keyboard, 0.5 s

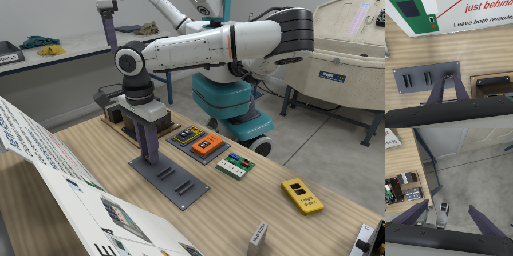R -320 216 928, 0 100 0, -40 0 92, 128. L -124 394 471, 0 100 0, -72 0 70, 27. Base. Camera 1319, -1 55 83, 100 2 0

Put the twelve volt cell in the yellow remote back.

L> d5 r17 w6 x3
